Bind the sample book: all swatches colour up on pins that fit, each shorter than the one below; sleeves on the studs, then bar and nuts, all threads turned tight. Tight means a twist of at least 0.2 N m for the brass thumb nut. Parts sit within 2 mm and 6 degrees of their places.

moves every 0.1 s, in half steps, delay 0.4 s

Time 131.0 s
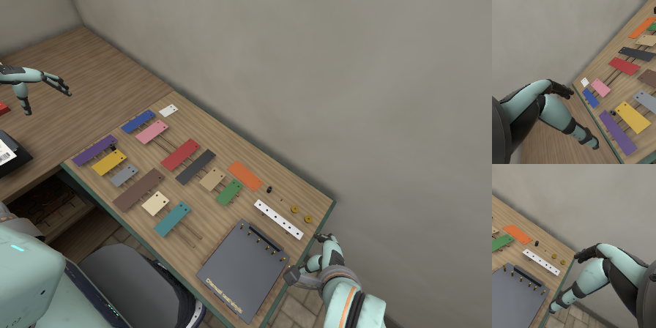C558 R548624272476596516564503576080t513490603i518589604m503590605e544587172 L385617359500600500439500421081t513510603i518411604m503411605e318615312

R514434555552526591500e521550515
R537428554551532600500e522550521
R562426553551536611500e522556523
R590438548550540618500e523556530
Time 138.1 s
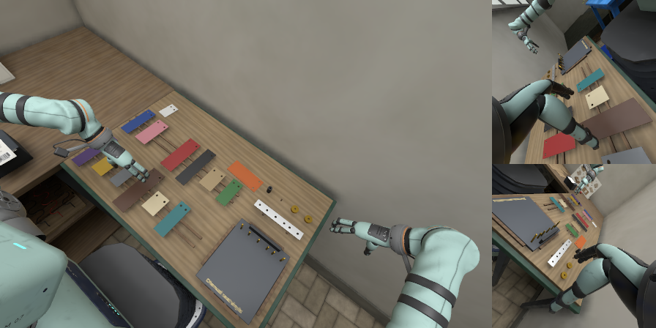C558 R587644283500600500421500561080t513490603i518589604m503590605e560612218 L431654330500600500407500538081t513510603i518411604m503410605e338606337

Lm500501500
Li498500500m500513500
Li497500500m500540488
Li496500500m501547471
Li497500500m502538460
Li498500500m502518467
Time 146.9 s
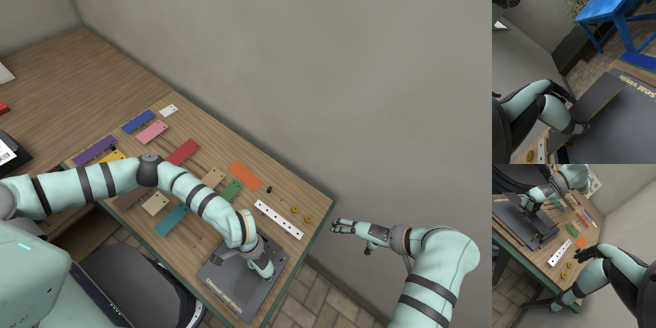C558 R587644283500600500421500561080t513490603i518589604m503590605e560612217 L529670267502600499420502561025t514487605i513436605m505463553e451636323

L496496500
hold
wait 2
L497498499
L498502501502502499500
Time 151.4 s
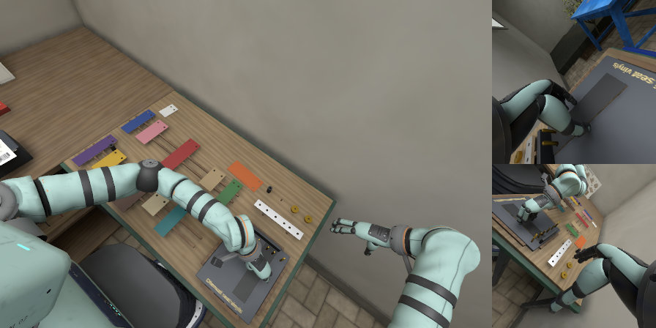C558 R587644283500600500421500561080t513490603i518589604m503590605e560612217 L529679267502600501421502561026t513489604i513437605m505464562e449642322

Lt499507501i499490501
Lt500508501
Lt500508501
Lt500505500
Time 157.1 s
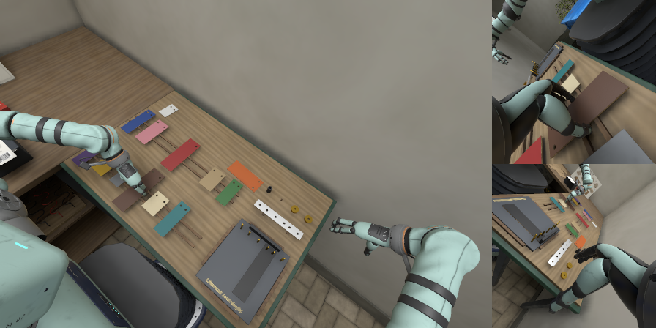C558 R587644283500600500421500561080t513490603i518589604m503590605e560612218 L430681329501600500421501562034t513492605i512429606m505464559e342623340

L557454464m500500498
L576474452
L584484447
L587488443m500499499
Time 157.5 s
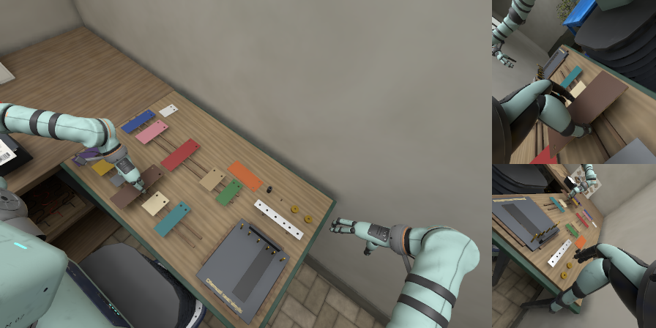C558 R586644283500600500421500561080t513490603i518589604m503590605e560612218 L433671328501600500421501562033t513492604i512429605m505464556e343619342

L586490441
L586490441
L585490444
L585490444
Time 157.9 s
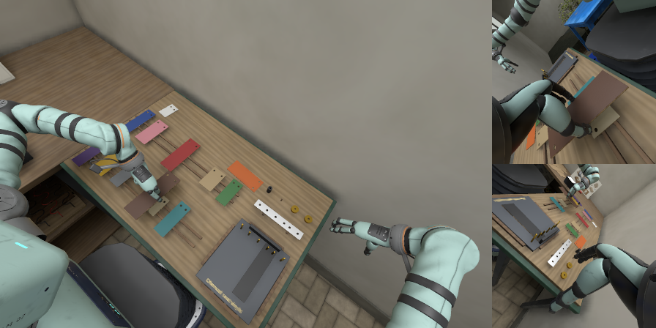C558 R587644283500600500421500561080t513490603i518589604m503590605e560612218 L450666318500600500421500562033t513492604i512429605m505463554e359626351

L585490444e617516492
L586490446e614514482
L586490446e608508474
L585490444
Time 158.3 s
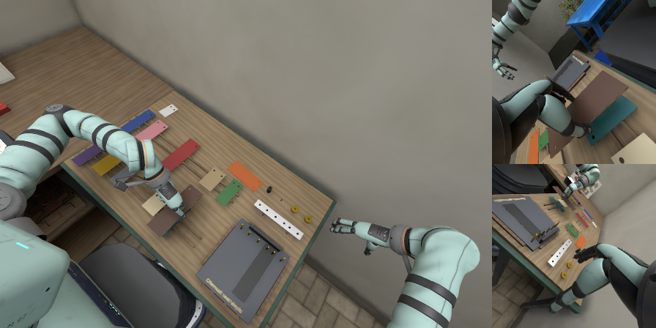C558 R587644283500600500421500561080t513490603i518589604m503590605e560612217 L469664305500600500421500562034t513492604i512429605m505463553e386632356

L585490444
L584490447
L584490447
L580492448
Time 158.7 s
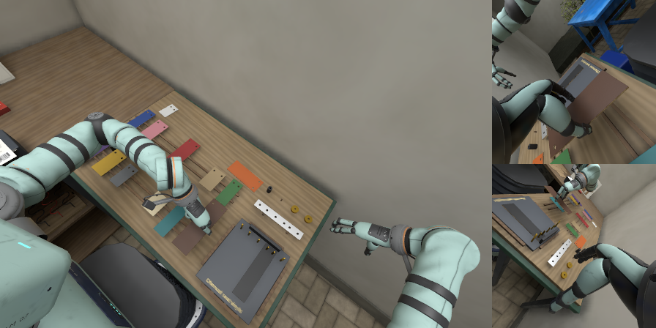C558 R587644283500600500421500561080t513490603i518589604m503590605e560612217 L489662294500600500421500562034t513492604i512429605m505463553e411634353

L563504459
L543518472
L520528485e514532475
L505532496
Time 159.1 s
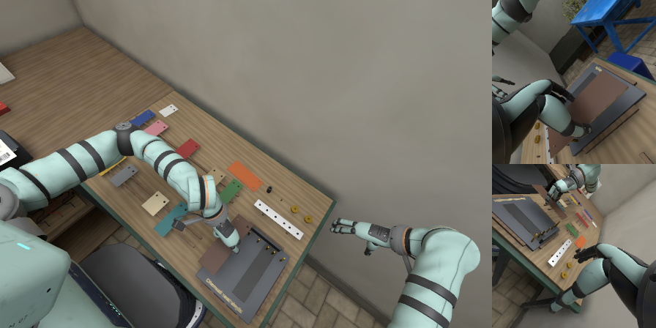C558 R587644283500600500421500561080t513490603i518589604m503590605e560612217 L508661282500600500422500562034t513492604i512429605m505463553e433631344

L498532501499498498500
L496528501
L498516501
L498502501
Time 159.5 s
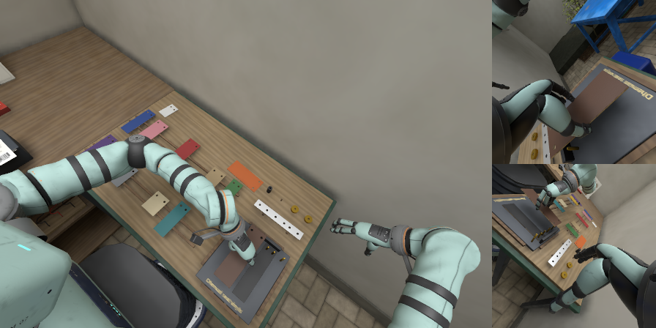C558 R587644283500600500421500561080t513490603i518589604m503590605e560612217 L516666276500600500421500562034t513492604i512429605m505463553e441634336

hold
hold
hold
hold
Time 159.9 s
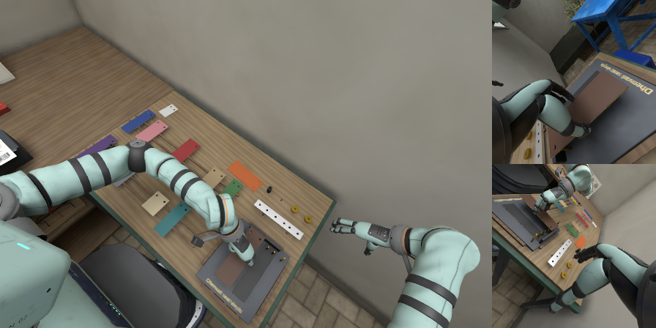C558 R587644283500600500421500561080t513490603i518589604m503590605e560612217 L516671276501600500421501561034t513492604i512429605m505463553e440638335

hold
L496500500502500499500
L494502500504500499500
L496502500
L496502500
L497502499
L497504499
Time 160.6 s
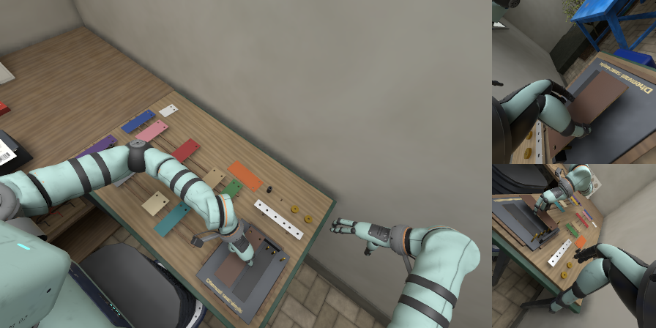C558 R587644283500600500421500561080t513490603i518589604m503590605e560612217 L516671277501600501421500561034t513492604i512429605m505463553e440638335

L497504499
L496504500
hold
hold
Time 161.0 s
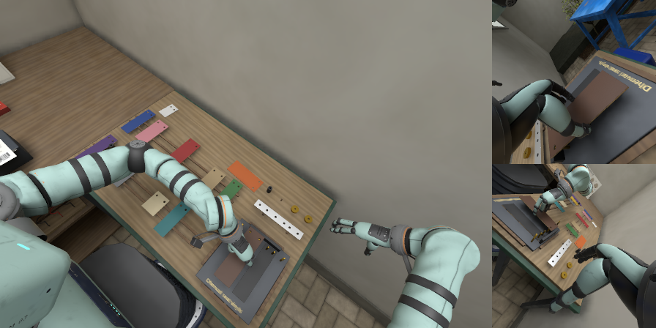C558 R587644283500600500421500561080t513490603i518589604m503590605e560612217 L516672277501600501421500561034t513492604i512429605m505463553e440639335

hold
hold
hold
L497508499
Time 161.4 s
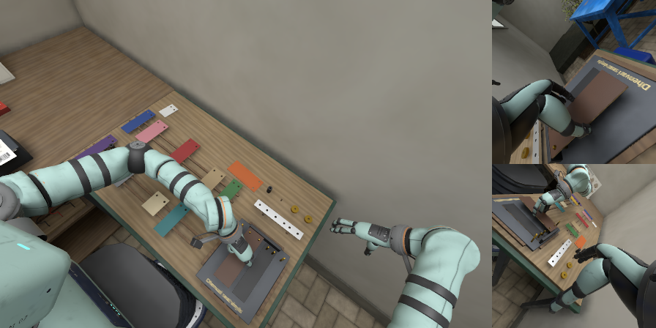C558 R587644283500600500421500561080t513490603i518589604m503590605e560612217 L516674277501600501421500561034t513492604i512429605m505463553e440640335

L497520499502500499500
L497524499
L499522498501500497500t501489499i501511499
L499512498t500496500i500504500
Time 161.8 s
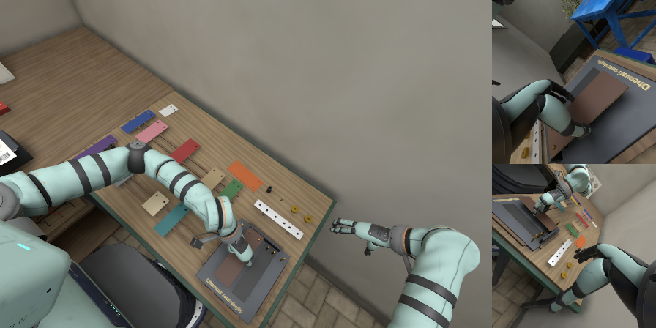C558 R587644283500600500421500561080t513490603i518589604m503590605e560612217 L516674277501600501421500561034t513492604i512429605m505463553e440640335

Lt500501500i500499500
Lt500501500
Lt500502500i500498500
Lt500503500i500498500
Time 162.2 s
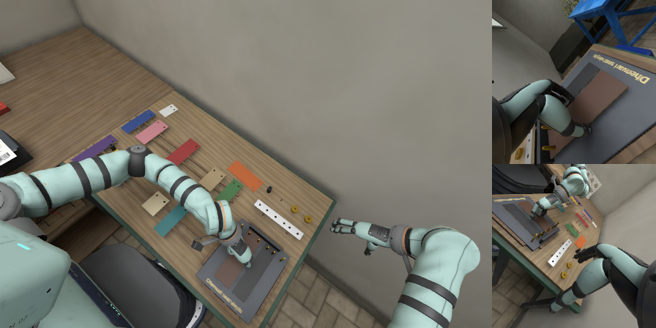C558 R587644283500600500421500561080t513490603i518589604m503590605e560612217 L516679276502600502421500561034t513492604i512429605m505463553e439643334

Lt500504500i500497500
Lt500504500
Lt500504500
hold
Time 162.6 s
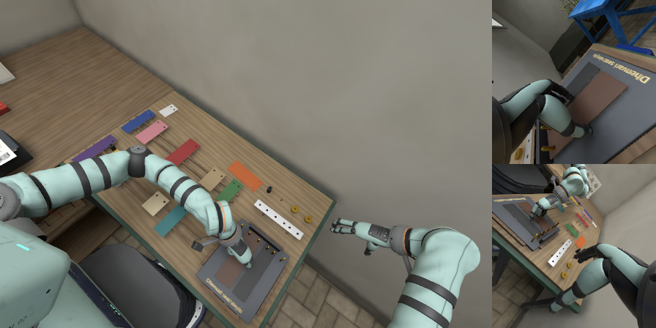C558 R587644283500600500421500561080t513490603i518589604m503590605e560612217 L516679276502600502421500561037t513494604i512426605m505463553e439643333

Lt500503500
Lt500502500
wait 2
L496496500t500499500
L496494500t500497500i501504500m500501509
Lt500492501i501508501m500501507
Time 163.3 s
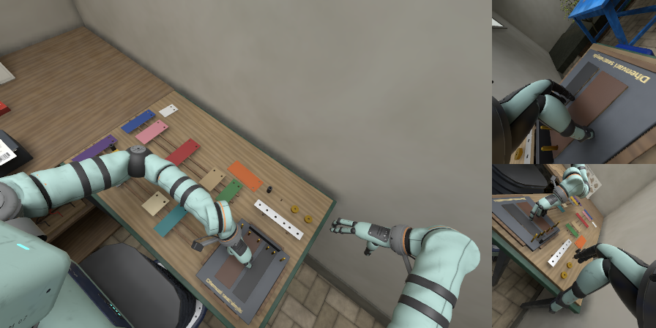C558 R587644283500600500421500561080t513490603i518589604m503590605e560612217 L516680276502600502421500561044t513499604i512424605m505463553e439643333

Lt500488500i501513500m500500503
Lt500497500i500503500m500500503
Lt500503500i500499500
Lt500499500i500502500m500500502
Lt500497500i500504500m500500499
Lt500498500i500502500
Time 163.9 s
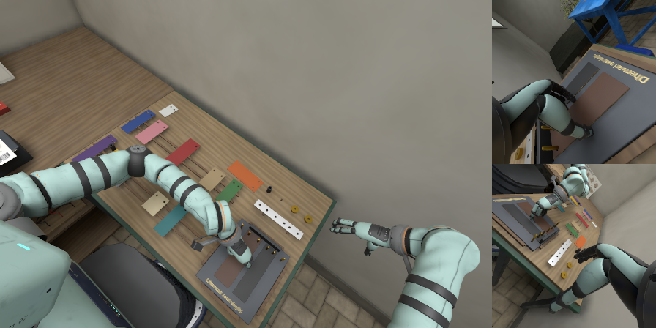C558 R587644283500600500421500561080t513490603i518589604m503590605e560612217 L516679276502600502421500561034t513494605i513430606m505464560e439643334

Lt500500499i500499500
Lt500501500i500498500
Lt500502500i500497500
Lt500503501i500497500
Lt500502500
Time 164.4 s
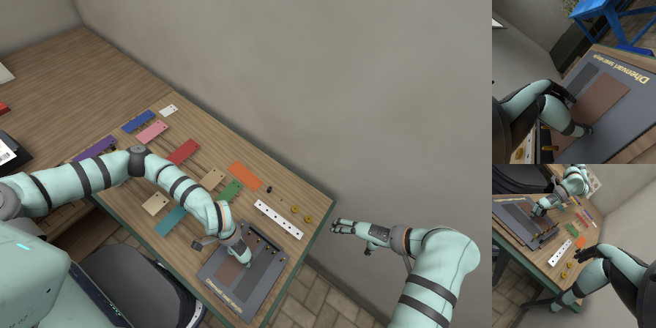C558 R587644283500600500421500561080t513490603i518589604m503590605e560612217 L516679276502600502421500561034t513494605i513430606m505464560e439643334

Li500496500m500500501
Lm500500502
L497494499
L497480499
L496466500
L491452504
L481446512
L454460529
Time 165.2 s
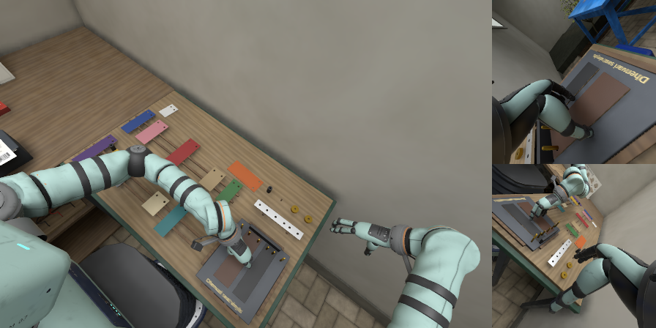C558 R587644283500600500421500561080t513490603i518589604m503590605e560612217 L516679276502600502421500561040t513497605i513425606m505464562e439643334

L426478547t500498500i500501500
L413490557t500499500
L410498560499502503500t500494500i500505500m500500499e411508547
L411500557t500498500i500503500m500500501e406508540
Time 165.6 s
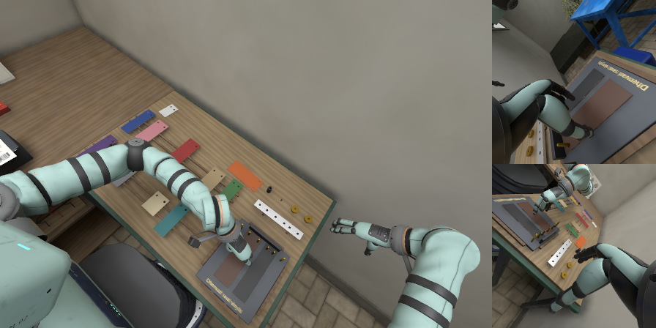C558 R587644283500600500421500561080t513490603i518589604m503590605e560612217 L514670278502600502421500561040t513497605i513424606m505464562e439637337

L411502557t500498500m500499500e402502535
L411502557m500500501e396498531
L412502559499500503500t500498500i500503500
L410500560t500501500i500500499
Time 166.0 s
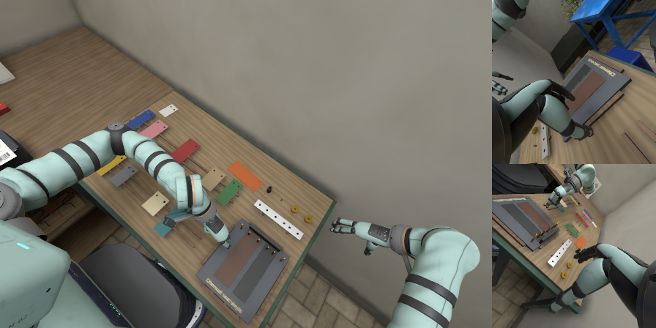C558 R587644283500600500421500561080t513490603i518589604m503590605e560612217 L497667289503600502421501561038t513495605i513426606m505464562e422637348

L409500558t500501500
L409502558i500498500
L410502560
L412500559
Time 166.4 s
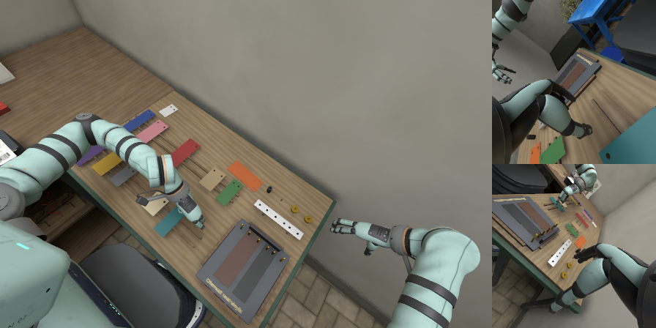C558 R587644283500600500421500561080t513490603i518589604m503590605e560612217 L478668302503600502421501562034t513493605i513428606m505464562e399637355

L412500559499500503500e393464470
L411502557
L409502558
L410502560
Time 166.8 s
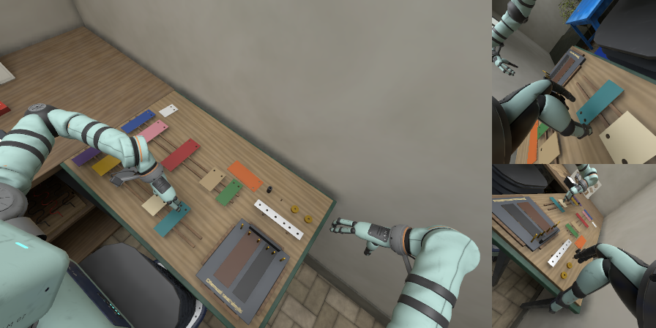C558 R587644283500600500421500561080t513490603i518589604m503590605e560612217 L459668315502600501421501562035t513493605i513427605m505464563e372631354

L410502560
L412500559
L412500559
L410502560
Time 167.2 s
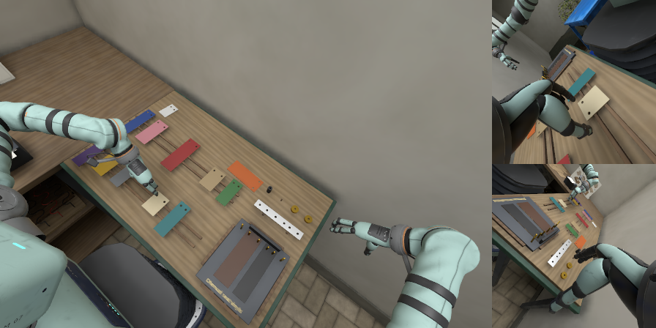C558 R587644283500600500421500561080t513490603i518589604m503590605e560612218 L440669328502600501421501562035t513493605i513427605m505464563e349621346

L413502557499500503500
L433498542
L454498529
L460498523
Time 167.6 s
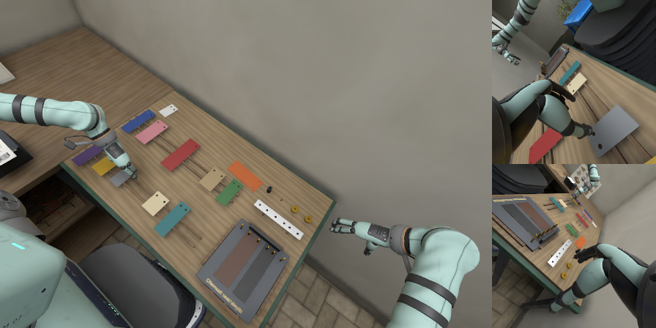C558 R586644283500600500421500561080t513490603i518589604m503590605e560612218 L421669341502600501421501562035t512493605i513428605m505464563e337603336

L461498522e500492494
L463498521e490508496
L463498521e488514496
L461498522e490512496
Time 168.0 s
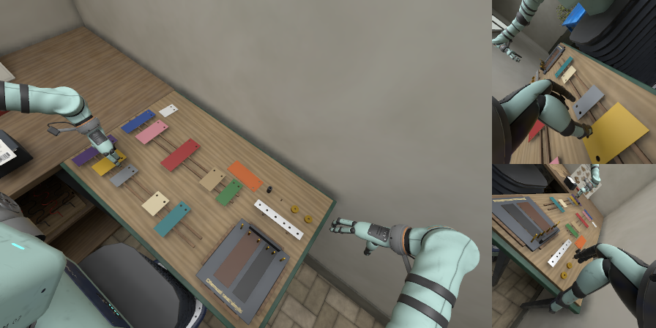C558 R586644283500600500421500561080t513490603i518589604m503590605e560612218 L407670350501600500421501561035t512493605i513428605m505464563e337590331

L460500525e490514497
L460500525e493514499
L460498525e493512499
L455500527e493516499
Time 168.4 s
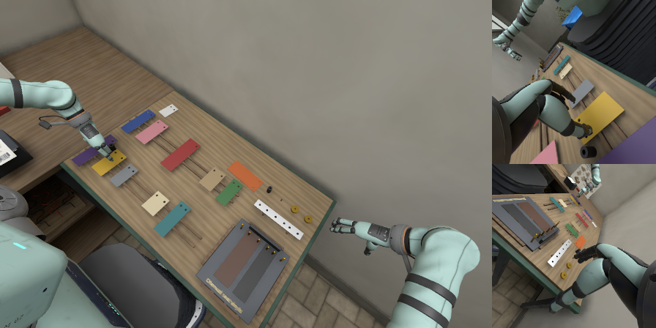C558 R587643283500600500421500561080t513490603i518589604m503590605e560612218 L399670356501600500421501561035t512493605i513428605m505464563e336589329

L453502528e494518500
L466510518e498514505
L485518506e504504511
L494512500e507498508
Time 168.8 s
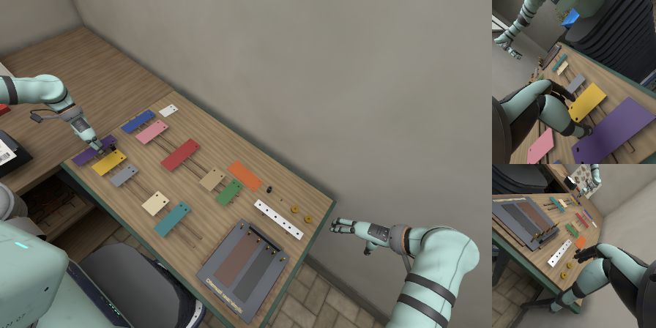C558 R586644283500600500421500561080t513490603i518589604m503590605e560612218 L390670362501600500421501562035t512493605i513428605m505464563e334592328

Le504496505
L498498494501500502500
L500496496
hold
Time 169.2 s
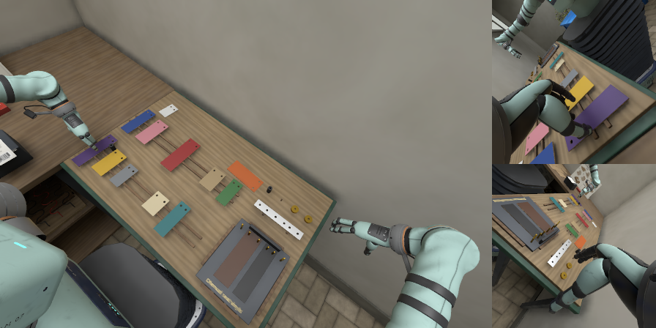C558 R586643283500600500421500561080t513490603i518589604m503590605e560612218 L383673366502600500421501562035t513493605i513428605m505464563e333595328

hold
hold
hold
hold
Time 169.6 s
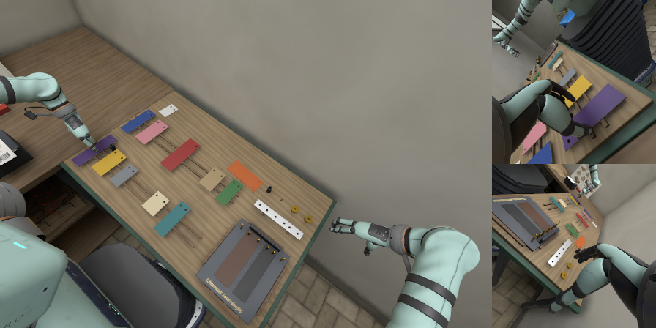C558 R586644283500600500421500561080t513490603i518589604m503590605e560612218 L382674366500600500421500562035t513493605i513428605m505464563e333595328

hold
hold
hold
hold
L501496497
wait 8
L500496496 B500501500
L503496492 B501503500
L504498488 B503505500
L507498484 B504508500
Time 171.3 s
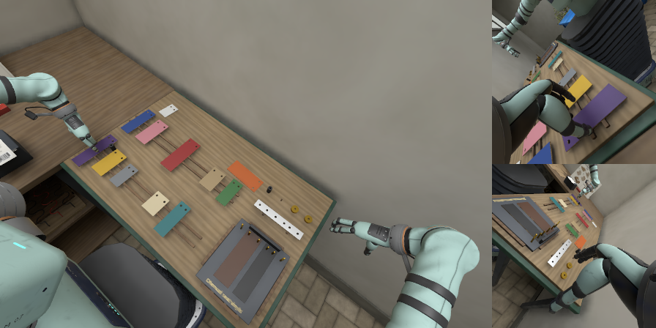C558 R586644283500600500421500561080t513490603i518589604m503590605e560612218 L383674366500600500421500562035t513493605i513428605m505464563e333595328

L510498481 B504510500
L509500479 B504512500
L511498474 B505513500
L513496473 B505513500
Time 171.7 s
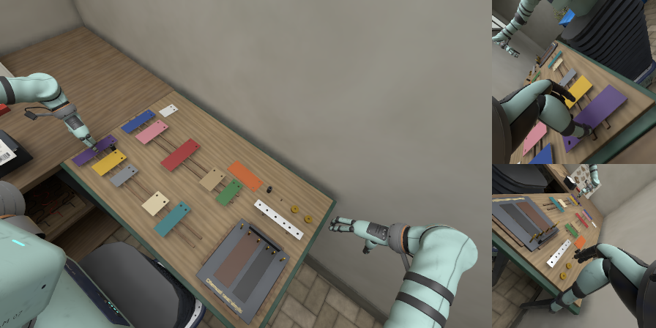C558 R586644285500600500421500561080t513490603i518589604m503590605e559612219 L383673365500600501421500562035t513493605i513428605m505464563e332595328

L512496476 B505513500
L512496476 B505512500
L509498479 B504510500
L507496484 B503507500
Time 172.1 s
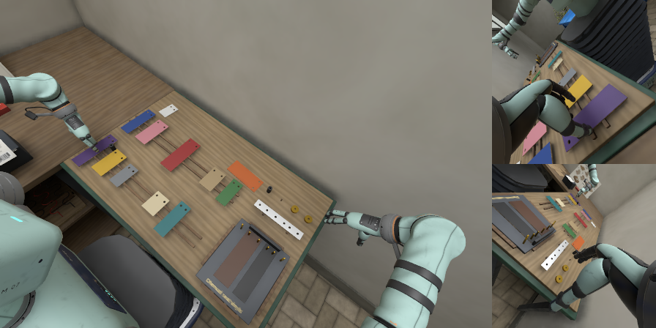C558 R583643290500600500421500561080t513490603i518589604m503590605e556612223 L383674366500600501421500562035t513493605i513428605m505464563e327597331

L506494487 B502505500
hold
hold
hold
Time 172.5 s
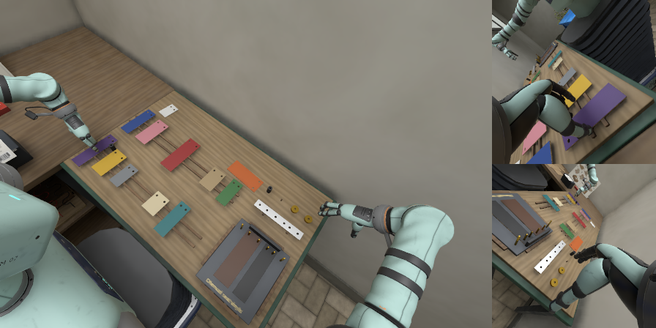C558 R580644295500600500421500561080t513490603i518589604m503590605e554612228 L383674366500600500421500562035t513493605i513428605m505464563e323597334

L501506497t500496500i500505500
L501518497499500498500t500490500i500510500
L499524498t500489500i500512500
L499522498t500490500i500510500
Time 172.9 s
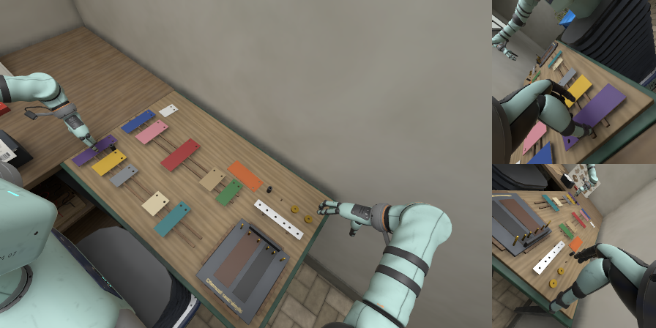C558 R579644295500600500421500561080t513490603i518589604m503590605e553612229 L383674366500600500421500562035t513493605i513428605m505464563e322598334

L499518496500498500500t500497499i500504499m500500499
L499516496i500502500m500499500
Lt500501500i500501500
L497510499t501494500i501507499m500500499
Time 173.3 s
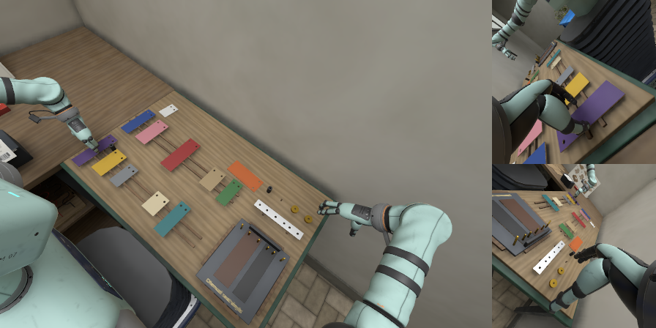C558 R580644295500600500421500561080t513490603i518589604m503590605e553612229 L383678366501600500421501562022t513485605i513437606m505464563e324596337

Lt502488498i502512497m500500497
Lt502485497i502514496
Lm500500497
Li501514496m500500497
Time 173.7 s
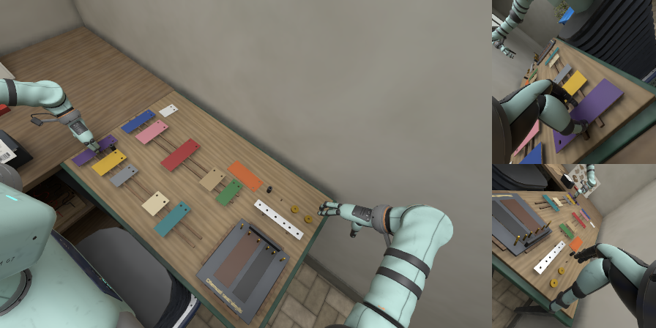C558 R580644294500600500421500561080t513490603i518589604m503590605e553612229 L383680365500600501421500561019t512484604i513441605m506463562e325595339

L497508497t501487498i501513496
L495500498t500495500i500507499m499500500
L494488500t500511502i500493501m500501503e501494497
L496478500t499521503i499481502
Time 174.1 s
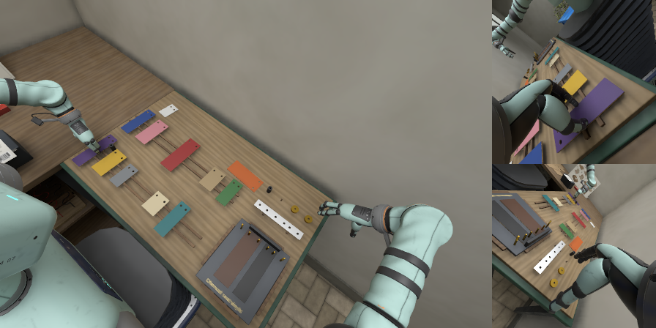C558 R580644295500600500421500561080t513490603i518589604m503590605e553612230 L383680366500600501421500561015t513481603i514442605m506463559e326595339

L497474497i499480501m500501503
L499472496m500499503
L500474496t500505500
hold
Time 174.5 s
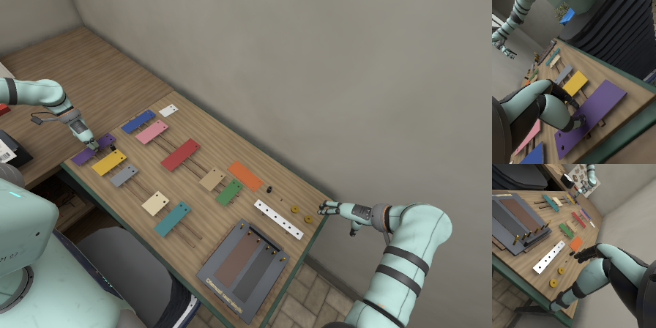C558 R580644295500600500421500561080t513490603i518589604m503590605e553612230 L383679366501600500421501561011t513478603i513444605m505464559e325595338

L500494500
hold
hold
hold
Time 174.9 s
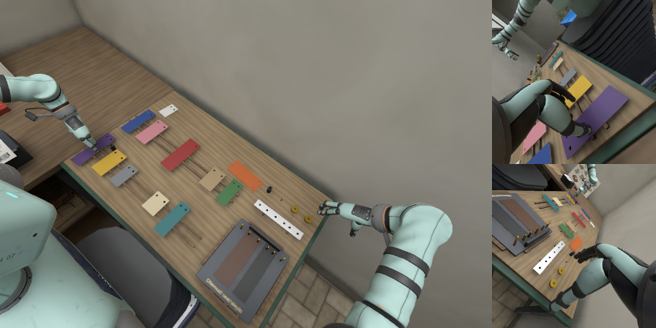C558 R580644295500600500421500561080t513490603i518589604m503590605e553612229 L383674365501600500421501561035t512493605i513428605m505463562e323595335

L496504500500498500500t500502500i500499500
L493512503500494500500e511490511
L491514506500492500500
L493516505500494500500
L496514501500496500500
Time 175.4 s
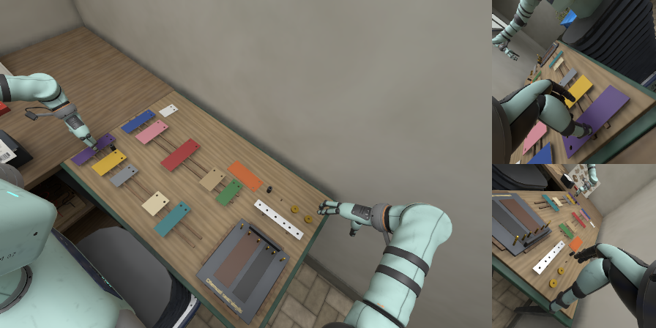C558 R580644295500600500421500561080t513490603i518589604m503590605e553612229 L383674366501600500421501561035t513493605i513428605m505463563e323595335

L499514498
L499514498
L499512498
L499506498
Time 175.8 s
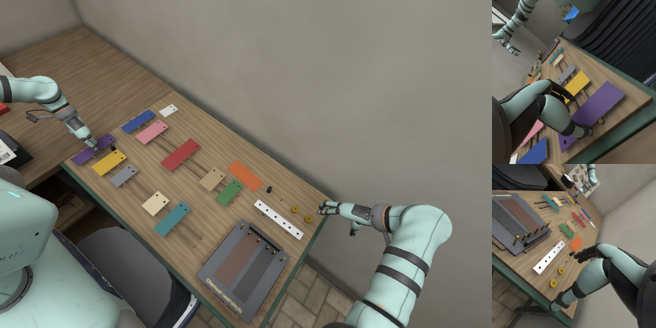C558 R580644295500600500421500561080t513490603i518589604m503590605e553612229 L382677367501600499418501557037t512495605i513427605m505463563e324594337

hold
hold
Lt500499500i500504500
Lt500493499i500509500
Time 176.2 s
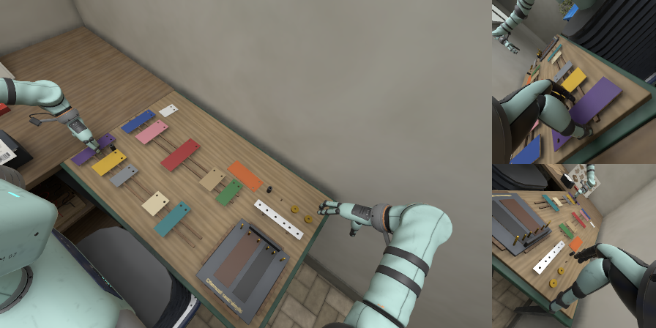C558 R580644295500600500421500561080t513490603i518589604m503590605e553612229 L382681367501600499418501557037t512495605i513427605m505463563e326594339

Lt500490500i500513500
Lt500490500
Lt500491500i500502500
Lt501496499i501504499m500500499
Lt501491498i502510498m500500497
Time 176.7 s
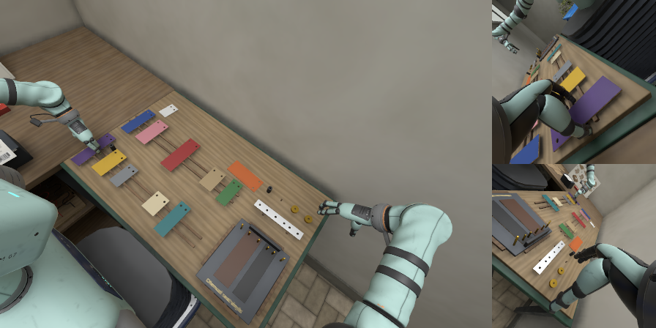C558 R580644295500600500421500561080t513490603i518589604m503590605e553612229 L382681367501600499418501557032t512492605i513432605m505463563e326594339

Lt501488498i502517497
Lm500500497
Lt501485498i501516497m500500497e508492503
Lt501484498
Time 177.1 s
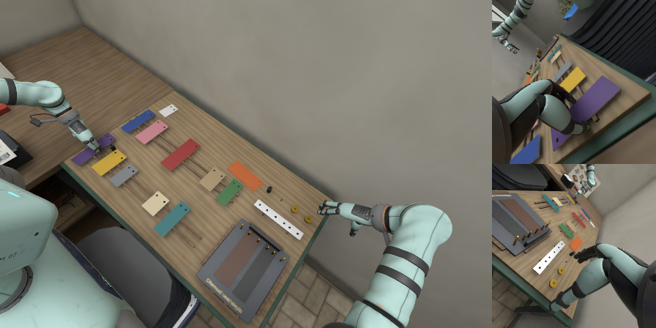C558 R580644295500600500421500561080t513490603i518589604m503590605e553612229 L382681367501600499418501557026t513488605i513435605m505463562e326594339

Lm500500497
Le508494503
L499494498
L499488498m500500498
